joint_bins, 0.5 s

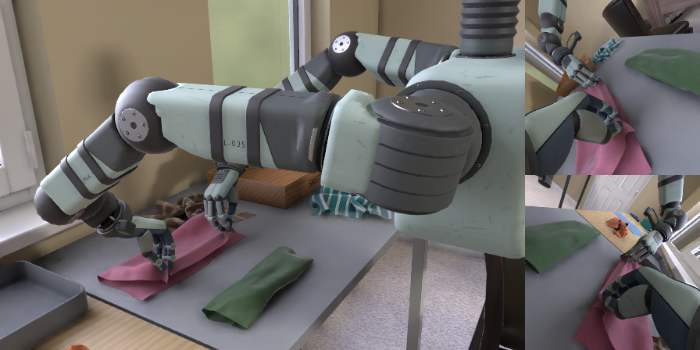R joints 103 13 31 67 -12 -49 -79, 534 -46 786, -19 8 -98, 2 100 7, 0, tips 13 40 101, 18 47 105, 3 49 104, -10 44 102. L joints 101 13 0 54 -61 -48 -50, 532 147 785, -21 -7 -98, -3 100 -7, 0, tips 13 -39 102, 18 -49 105, 3 -48 104, -11 -44 102. Torso joints 643. Base. Camera -79 681 1223, 55 -77 -33, -82 -57 -4

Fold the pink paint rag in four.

127 128 122 137 124 147 118 0 128 128 128 128 128 128 128 127 128 128 128 128 128 123 114 140 127 151 111 1 128 128 128 128 128 128 128 128 128 128 128 128 128 128 128 128
